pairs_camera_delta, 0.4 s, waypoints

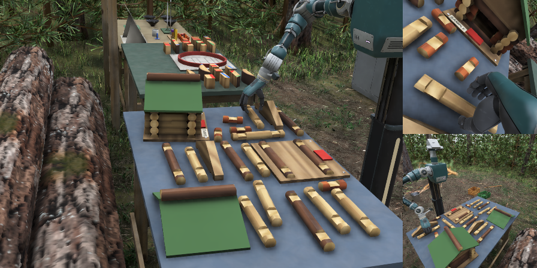R 239 -115 2097, 12 89 43, -98 18 -10, 48, tips 15 16 124, 21 79 125, 4 79 125, -12 79 122, -27 81 109. Base. Camera 789, 4 -91 -41

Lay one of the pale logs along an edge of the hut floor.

position x=-1 y=+30 z=+12 rotation rx=+0.0 ry=+0.0 rz=-0.1 grip=+1 thumb thumb_x=+0 thumb_y=+0 thumb_z=+0 index index_x=+0 index_y=+0 index_z=+0 middle middle_x=+0 middle_y=+0 middle_z=+0 ring ring_x=+0 ring_y=+0 ring_z=+0 little little_x=+0 little_y=+0 little_z=+0 | base forward=+0 left=+0 turn_left=+0.0
